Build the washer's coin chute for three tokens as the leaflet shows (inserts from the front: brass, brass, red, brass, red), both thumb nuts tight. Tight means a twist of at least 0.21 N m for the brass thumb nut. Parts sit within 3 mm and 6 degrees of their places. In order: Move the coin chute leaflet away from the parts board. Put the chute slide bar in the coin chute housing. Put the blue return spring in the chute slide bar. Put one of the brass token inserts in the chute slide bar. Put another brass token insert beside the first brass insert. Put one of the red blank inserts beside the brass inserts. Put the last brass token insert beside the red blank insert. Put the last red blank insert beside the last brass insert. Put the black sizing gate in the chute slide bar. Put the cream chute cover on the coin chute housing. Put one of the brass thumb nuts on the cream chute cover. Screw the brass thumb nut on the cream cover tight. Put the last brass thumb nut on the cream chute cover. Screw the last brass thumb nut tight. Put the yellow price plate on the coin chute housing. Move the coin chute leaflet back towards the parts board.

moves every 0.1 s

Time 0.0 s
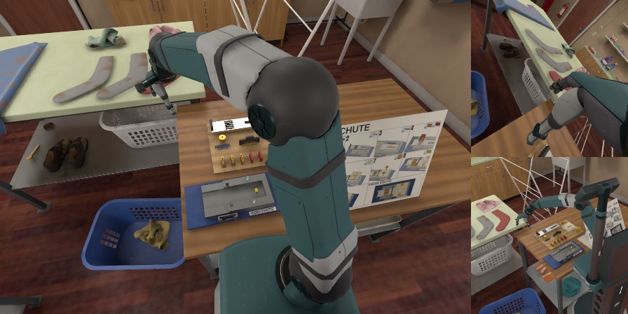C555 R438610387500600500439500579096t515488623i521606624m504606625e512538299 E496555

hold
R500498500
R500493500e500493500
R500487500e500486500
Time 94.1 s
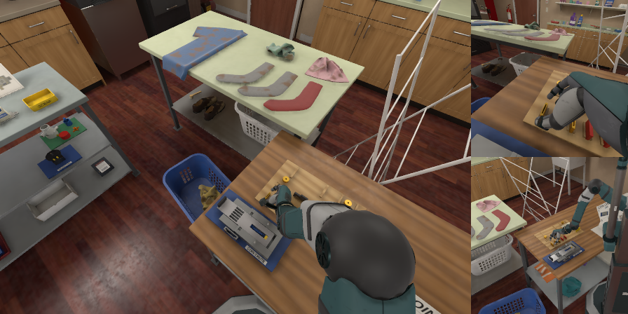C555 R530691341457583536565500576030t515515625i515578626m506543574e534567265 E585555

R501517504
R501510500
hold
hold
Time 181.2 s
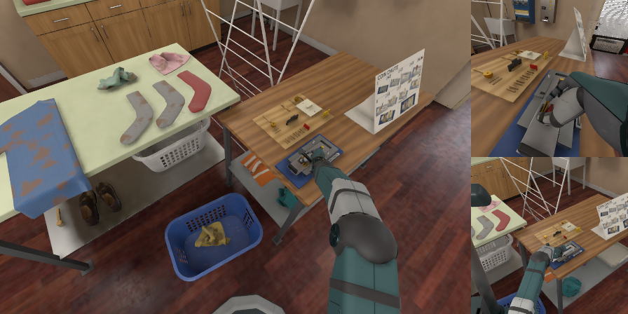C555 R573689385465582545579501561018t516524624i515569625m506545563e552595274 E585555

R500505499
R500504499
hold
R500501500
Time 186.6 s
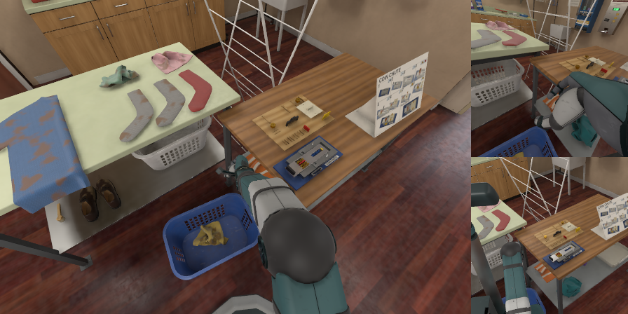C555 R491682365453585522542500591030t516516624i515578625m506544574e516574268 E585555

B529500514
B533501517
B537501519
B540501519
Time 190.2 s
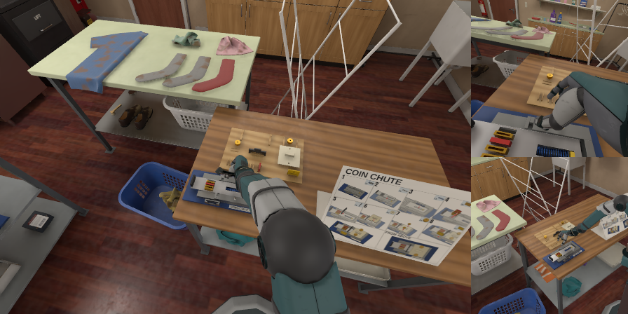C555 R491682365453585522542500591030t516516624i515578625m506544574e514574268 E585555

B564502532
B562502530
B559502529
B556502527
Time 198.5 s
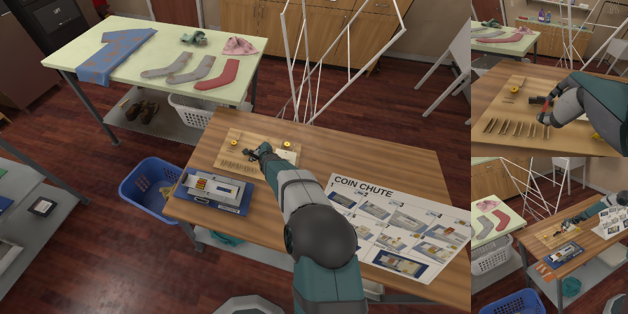C555 R516679381456585529555500583018t515524624i516569625m507545562e528580272 E585555

B437502469
B434502469
B433502469
B431502466
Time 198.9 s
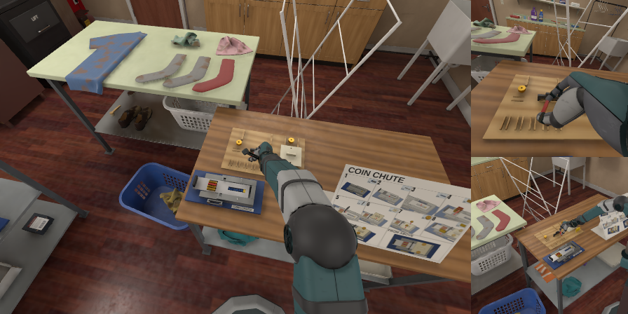C555 R516679381456585529555500583018t515524624i516569625m507545562e528580272 E585555

B429502466
R501500500 B427503465
B425503464
B424503464
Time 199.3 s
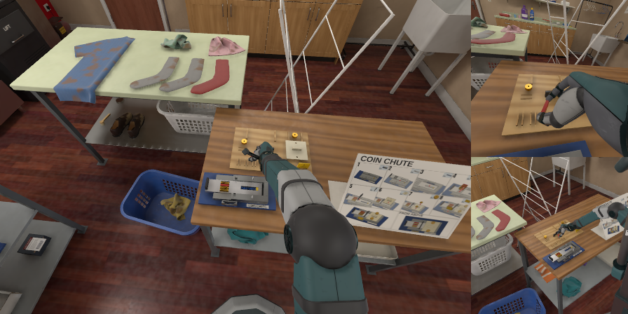C555 R516679381456585529555500583018t515524624i516569625m507545562e527580272 E585555

B423503465
B423503464
B421503463
B421503463
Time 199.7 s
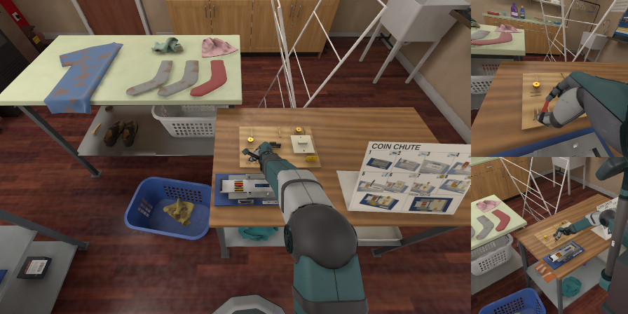C555 R516679381456585529555500583018t515524624i516569625m507545562e528580272 E585555

B420503462
B421503462
B421503462
B421503463
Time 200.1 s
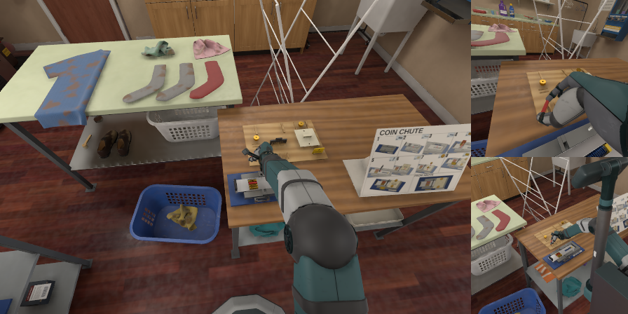C555 R516679381456585529555500583018t515524624i516569625m507545562e527580272 E585555

B421503463
B421503463
B423503463
B424503464
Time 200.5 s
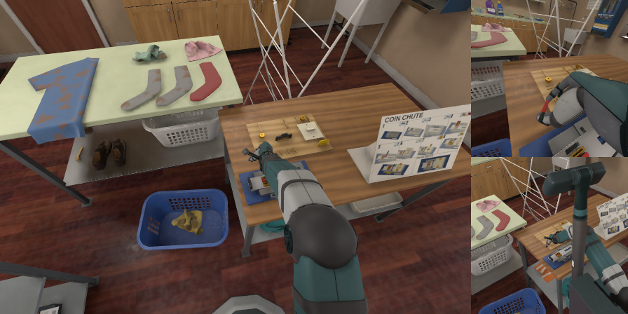C555 R516679381456585529555500583018t515524624i516569625m507545562e528580272 E585555

B425503465
B426503466
B427503466
B429502467
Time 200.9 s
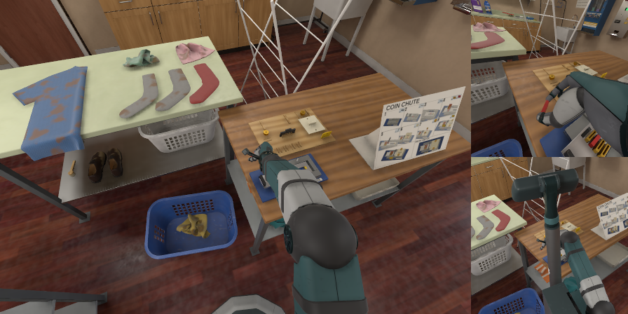C555 R516679381456585529555500583018t515524624i516569625m507545562e528580272 E585555

B432502469
B434502469
B436502470
B438502472
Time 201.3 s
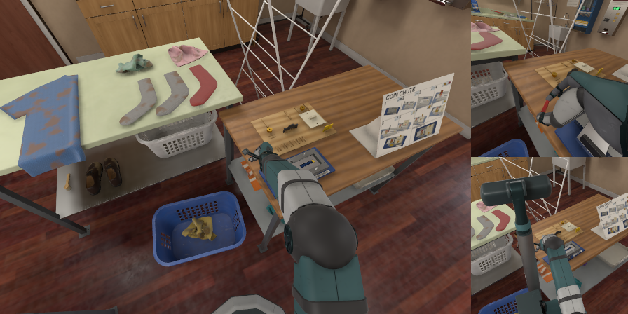C555 R516679381456585529555500583018t515524624i516569625m507545562e528580272 E585555

B440502473
B443502474
B446501476
B449501478
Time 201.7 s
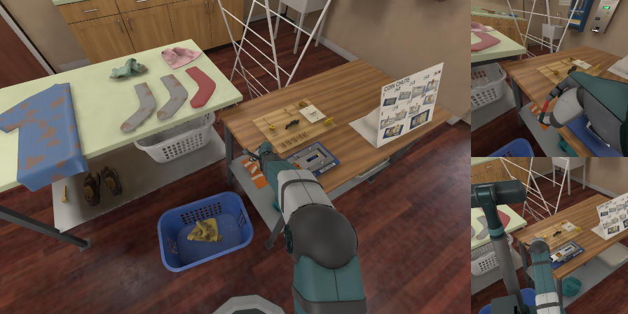C555 R516679381456585529555500583018t515524624i516569625m507545562e528580272 E585555

B452501478
R500499499 B456501479
B459501482
R499500500 B462501484
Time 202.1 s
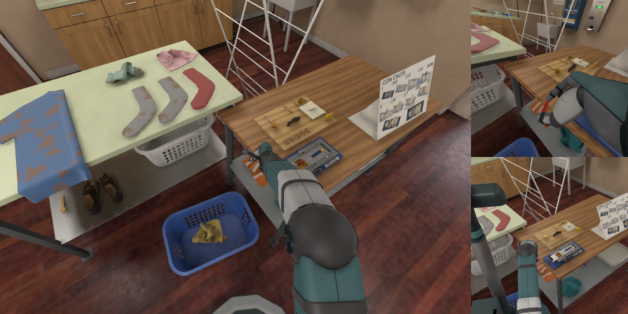C555 R516679381456585529555500583018t515524624i516569625m507545562e527579272 E585555

B465500485
B469500487
B473500488
B477500489
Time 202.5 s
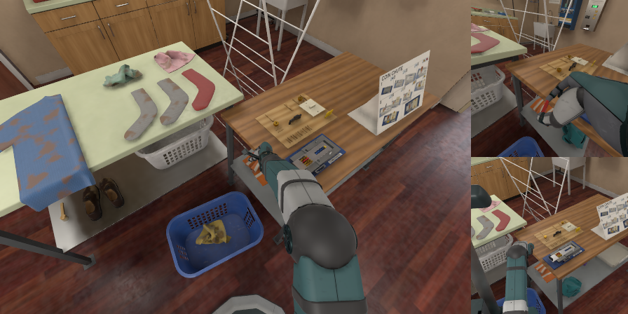C555 R516679381456585529555500583018t515524624i516569625m507545562e528580272 E585555

B480500491
B484500491
B488500493
B492500495
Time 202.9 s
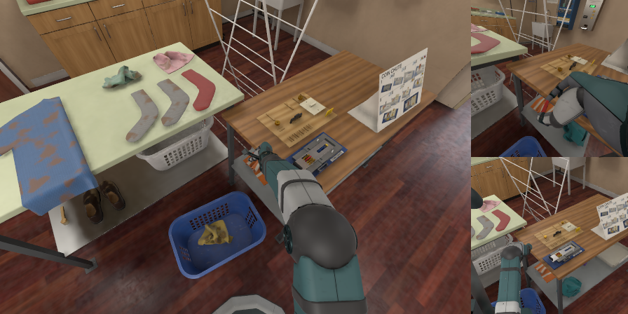C555 R516679381456585529555500583018t515524624i516569625m507545562e528580272 E585555

hold
hold
hold
R513500501500502500500 B500500500
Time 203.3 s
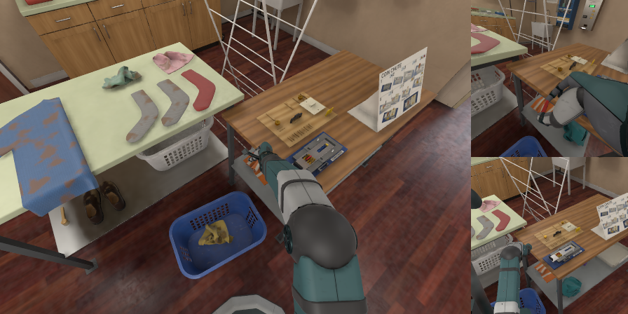C555 R516679381456585529555500583018t515524624i516569625m507545562e527580272 E585555

R525500502500504500500
R539500504500506500500
R547499505500507500500
R551499505500508500500
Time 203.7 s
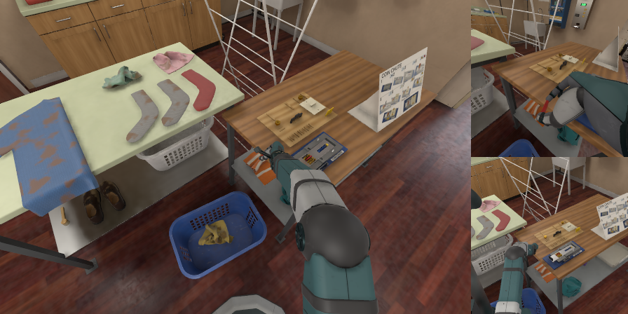C555 R530679383458585533561500579018t515524624i516569625m507545562e533581272 E585555

R552500505500508500500
R552500505500508500500
R553500505500508500500
R553499505501508500500
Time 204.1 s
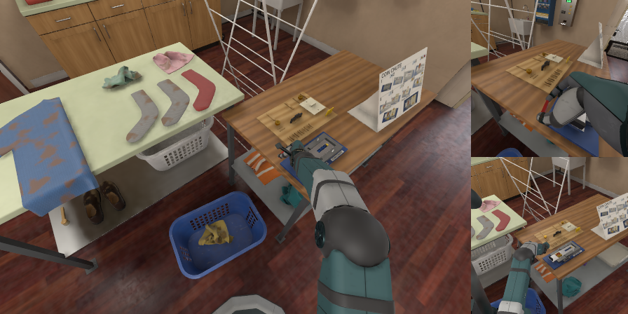C555 R551679385462585537570501571018t515524624i516569625m507545562e542584272 E585555

R553500505501508500500
R553500505500507500500
R550500505500507500500
R542500504500506500500
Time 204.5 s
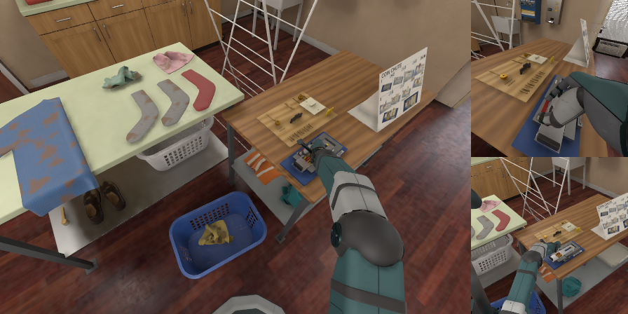C555 R572679387466584541577501564018t515524624i516569625m507545562e551590273 E585555

R531500502501504499500
R518499501501502499500
hold
hold
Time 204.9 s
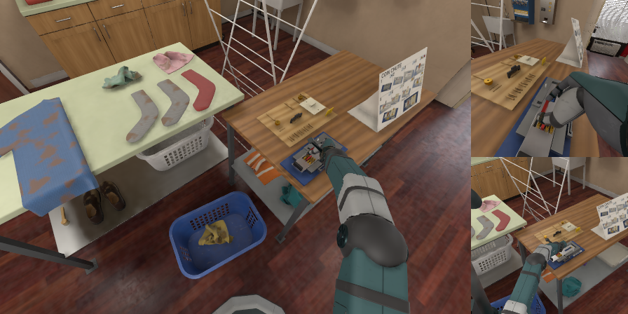C555 R581679388468584543579500561018t515524624i516569625m507545562e554593273 E585555

hold
R495506503
R491514507501499501500
R492520506
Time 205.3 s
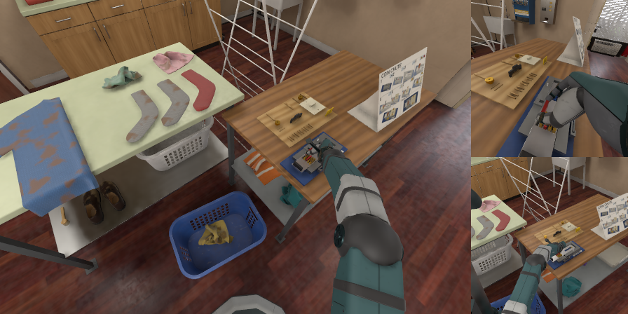C555 R579681390467584543579500561018t515524624i516569625m507545562e553596274 E585555

R497521502
R500513499
R500505500
R500500500
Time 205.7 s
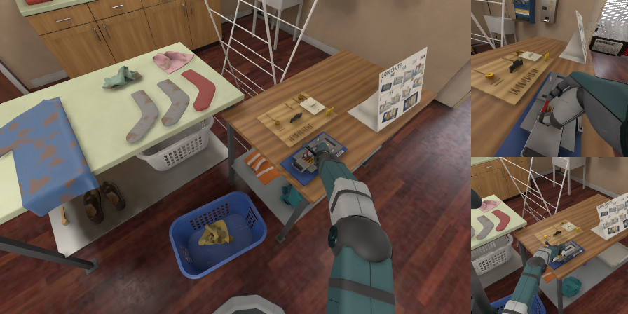C555 R578687390467584543579500561018t515524624i516569625m507545562e553601274 E585555

hold
hold
hold
R500500500
R500502500
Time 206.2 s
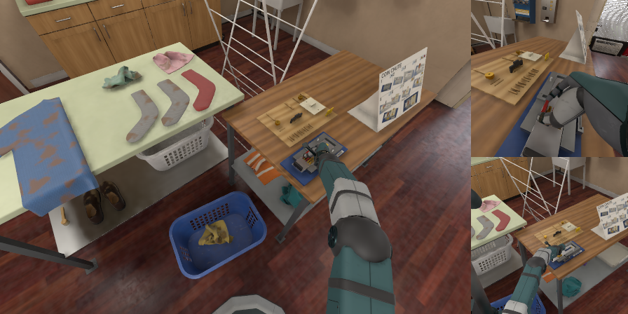C555 R578687390467584543579500561018t515524624i516569625m507545562e553601274 E585555

R500503499
R500503499
R500502500
R500503500
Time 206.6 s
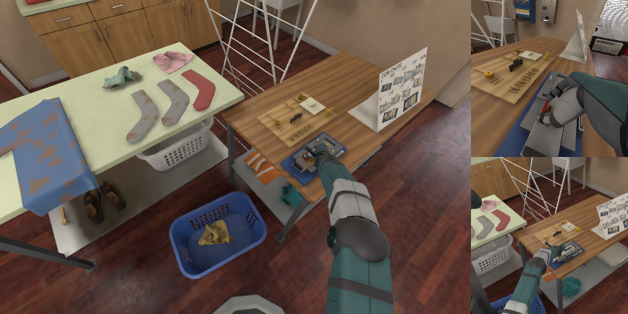C555 R578688390467584543579500561018t515524624i516569625m507545562e553602275 E585555

R500503500
R500504500
R500505500
R500505500
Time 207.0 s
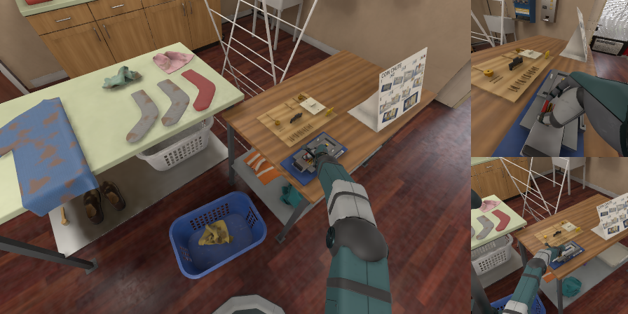C555 R578691390467584543579500561018t516524624i516569625m507545562e553603275 E585555

R500503500
hold
hold
R500500499
hold
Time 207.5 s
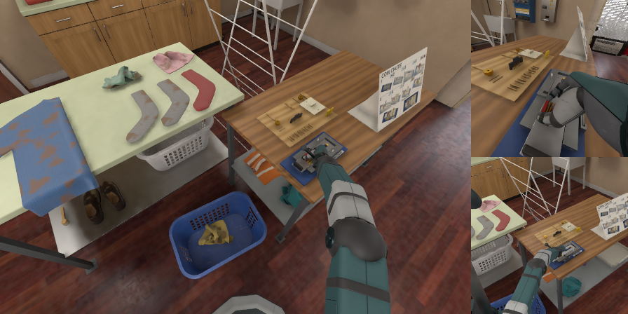C555 R578691390467584543579500561018t516524624i516569625m507545562e553604275 E585555

hold
Rt501508498i501492498
Rt500499500i500499500
Rt500498500i500502500
Rt500496500i500504500
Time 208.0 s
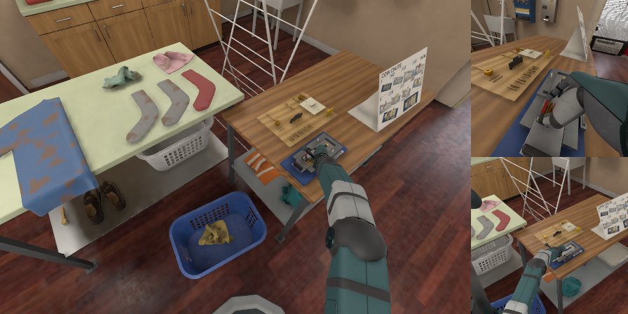C555 R578691390467584543579500561022t515521624i515570625m507545562e553604275 E585555

Rt500494500i500507500m500499503
Rt500495500i500506500m500499507
Rt500497500m500498507
Rm500500506
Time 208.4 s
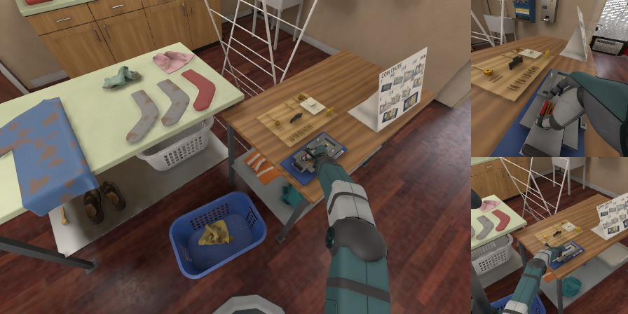C555 R578691390467584543579500561029t515516624i515577625m507543569e553604275 E585555

Rm500500505
hold
Rt500501500m500500503
hold
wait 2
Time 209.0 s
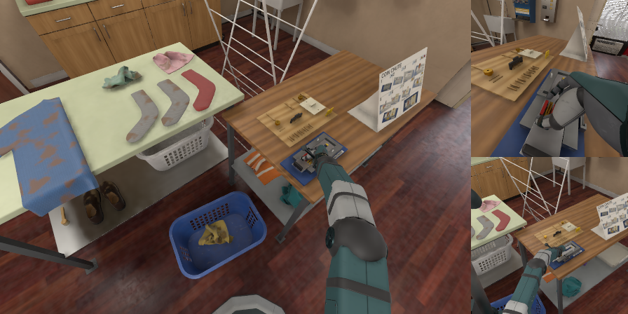C555 R578691390467584543579500561028t515517624i515577625m507543574e553604275 E585555

R500496500
R500488500
R500481500t500505500i500495500
R500477499
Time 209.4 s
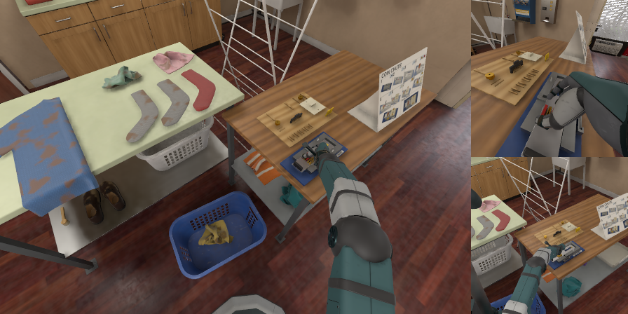C555 R578686390467584543579500561025t515519624i515574625m507543574e553600274 E585555

R500482499i500495500
R500491500t500503500
Rt500508499i500493499m500500498
Rt500502500i500497500m499500500
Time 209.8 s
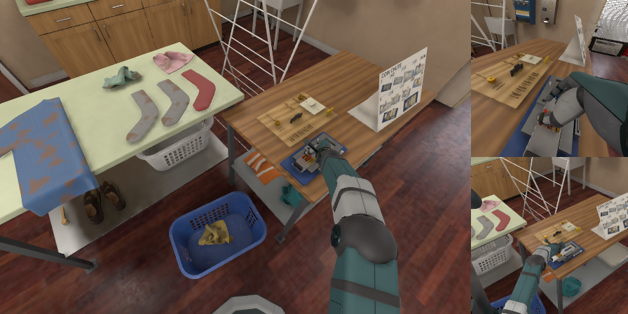C555 R578682390467584543579500561016t516525624i515568625m507543573e553597274 E585555

Rt500499500i500501500
Rt499496501i500505501m500500502
Rt499490502i500510502m500500511
Rt500480502i502522502m499514534
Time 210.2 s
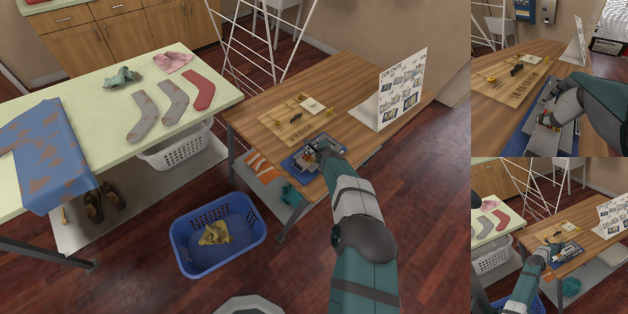C555 R578682390467584543579500561026t515518626i516576627m506542581e553597274 E585555

Rt500471499i503526500m497544547
Rt501476498i503521498m497558538
Rt500483497i504515497m499550517
Rm501521502
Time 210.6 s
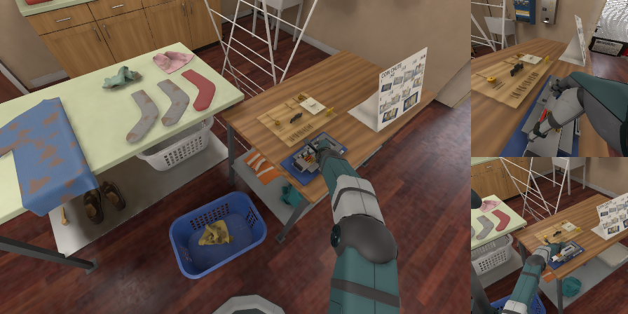C555 R578682390467584543579500561096t515490624i520603625m503601627e553597274 E585555

Rt500496499m501510499
hold
R493499500499499500500t500511501i500489500m500490499
R480499500499496499500m500489499
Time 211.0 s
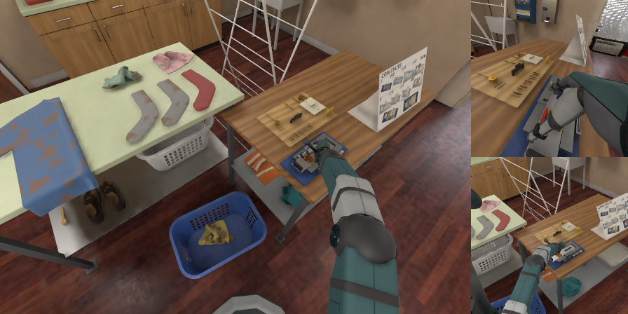C555 R576682390466584542578500562089t515494624i521597626m504599625e553597274 E585555

R464499501499494499500t500514501i500488500m500489500
R452499502499492499500t500511500i500489500m500488500
R446500502499491499500t500512500i500488500m500488500
R444500502499491499500t500511500i500488500m500488500
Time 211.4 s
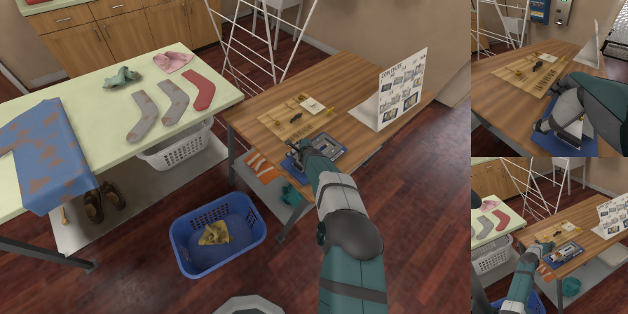C555 R557682391463585537571500571060t515509625i521582625m504584625e546593275 E585555

R443499502499491499500t500511500i500489500m500488500
R443499502499491499500t500510500i500488500m500488500
R443500502499490499500t500509500i500488500m500488500
R443500502499490499500t500510500i500494500m500493500
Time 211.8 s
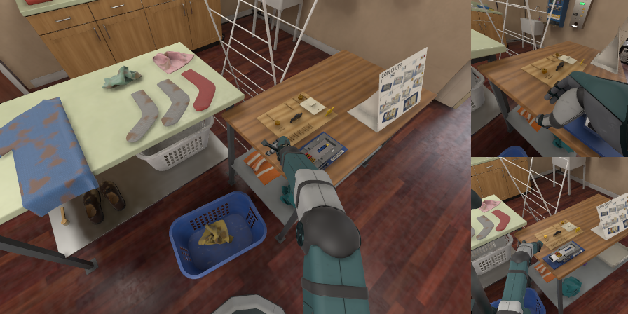C555 R533682392460586531560500580034t515521625i521568626m504570625e536592276 E585555

R443500502499491499500t500509500i500496500m500495500
R443499502499491499500t500504500m500496500
R443499502499490499500i500498500m500499500
R443499502499490499500t500506498i500495499m500497499
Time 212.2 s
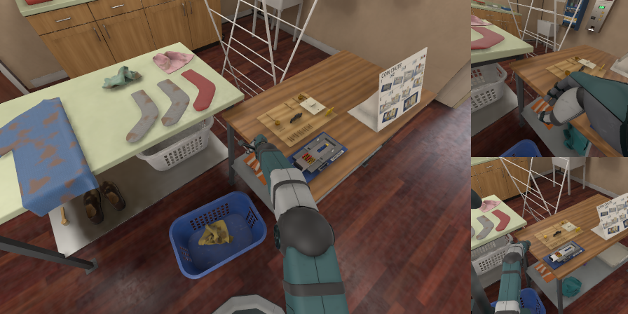C555 R510682393458588524549500587025t515527625i521565626m504566625e526594276 E585555

R449500501499492499500t500502500i500499500m500499500
R459500501499493499500
R473499501
R487500500500498500500
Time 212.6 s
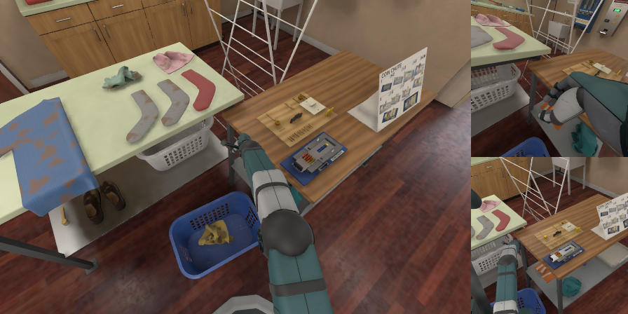C555 R496682393457588519542501591022t515528625i521565625m504565625e519598277 E585555

hold
hold
hold
B502500501
B505500503
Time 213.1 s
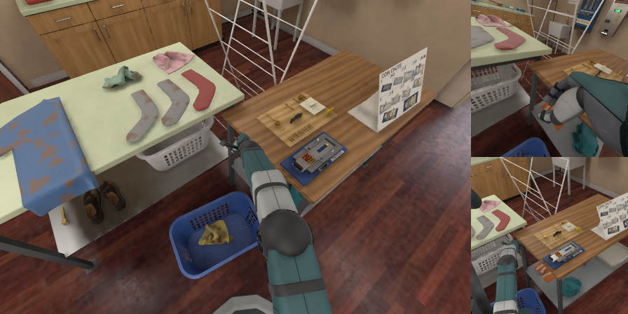C555 R495682393458589519541500591022t515528625i521565626m504565625e519598277 E585555

B509500505
B513500506
B518500508
B522500510
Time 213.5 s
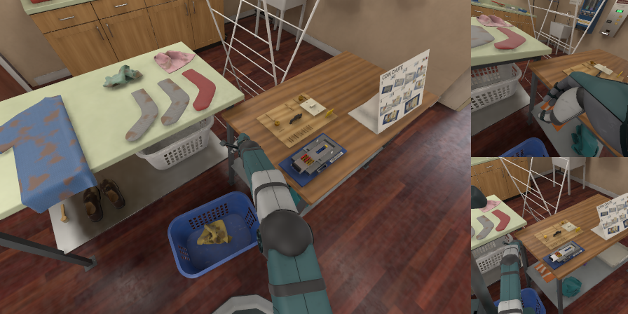C555 R495682393458589519541500591022t515528625i521565626m504565625e518598277 E585555

B525500512
B528500514
B532501516
B536501518
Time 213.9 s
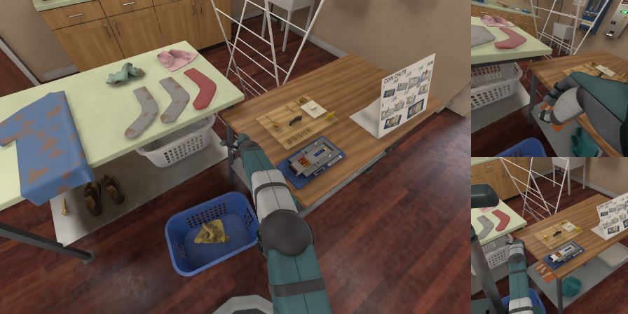C555 R495682393457588519541500591022t515528625i521565625m504565625e518598277 E585555

B540501518
B544501519
R499499500 B547501521
B550501523
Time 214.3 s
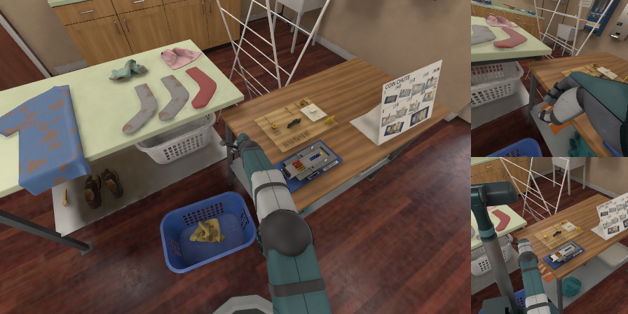C555 R495682393457588519541500591022t515528625i521565626m504565625e517598276 E585555

B552501525
R500500499 B555501527
B558502528
R500500500 B561502529
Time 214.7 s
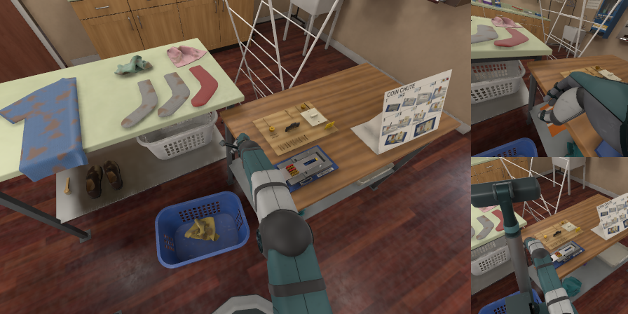C555 R495682393457588519541500591022t515528625i521565626m504565625e516598276 E585555

B563502529
B566502530
B568502531
B571502532
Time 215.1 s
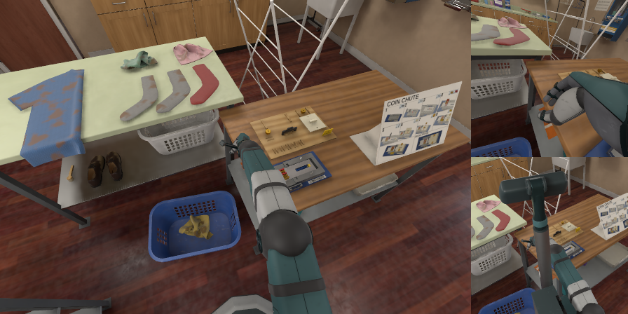C555 R495682393457588519541500591022t515528625i521565626m504565625e516598276 E585555

B572502534
B573502535
B575503536
B576503536
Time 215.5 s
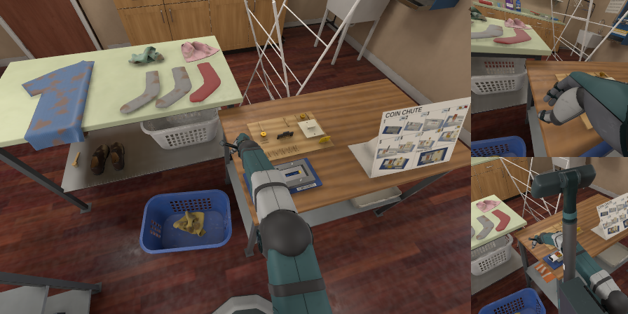C555 R495682393457588519541500591022t515528625i521565626m504565625e516598276 E585555

B577503536
B578502535
B579503536
B579503538
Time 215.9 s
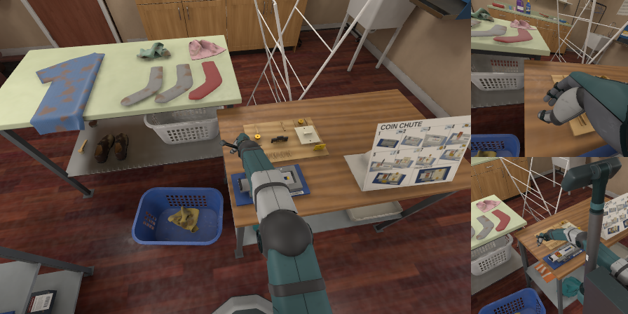C555 R495682393457588519541500591022t515528625i521565626m504565625e516598276 E585555

B579503538
B580503536
B580503537
B579503537
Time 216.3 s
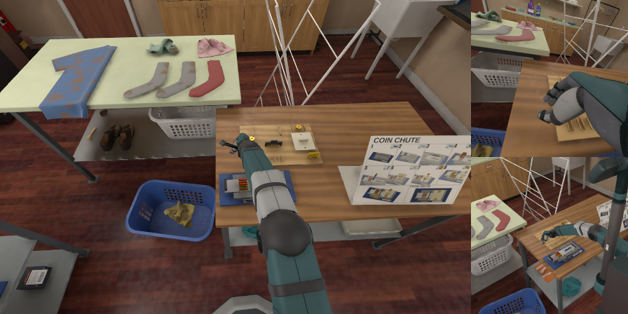C555 R495682393457588519541500591022t515528625i521565626m504565625e515598276 E585555

B578503536
B578503536
B577503535
B576503535
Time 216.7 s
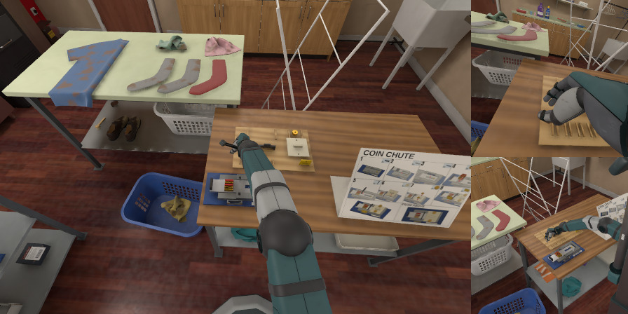C555 R495682393457588519541500591022t515528625i521565626m504565625e515598276 E585555

B574503534
B573503534
B571502532
B569502531
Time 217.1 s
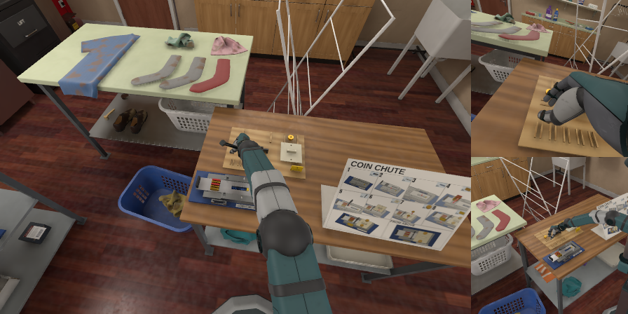C555 R495682393457588519541500591022t515528625i521565626m504565625e516598276 E585555

B567502531
B565502531
B563502529
B560502528
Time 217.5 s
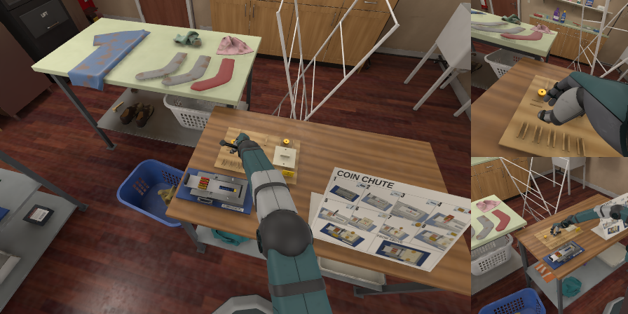C555 R495682393457588519541500591022t515528625i521565626m504565625e516598276 E585555

B558502526
B555501524
B552501523
B549501522
